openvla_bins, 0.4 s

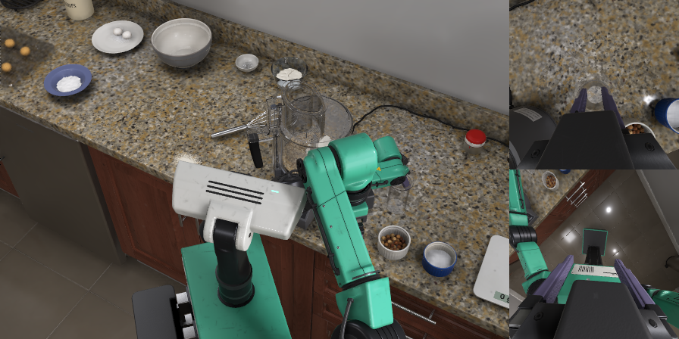R 168 130 1258, 4 66 75, 24 73 -65, 80. L 421 37 1939, 37 36 86, 65 55 -51, 27. Camera 1611, -4 -66 -75

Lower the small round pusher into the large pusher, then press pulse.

128 128 128 128 128 128 255 126 107 104 128 128 128 108
